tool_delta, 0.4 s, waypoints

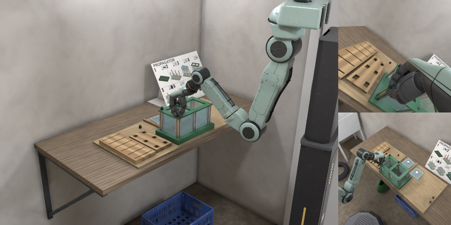R 50 875 1919, 1 100 1, -70 0 71, 7, tips 19 44 148, 31 70 150, 7 70 150, -13 51 67. Base. Camera 1913, 0 41 91, 100 0 0

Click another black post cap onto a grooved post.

R500500501500502500508t500496500i500505500m500504499r500500500 B500500500
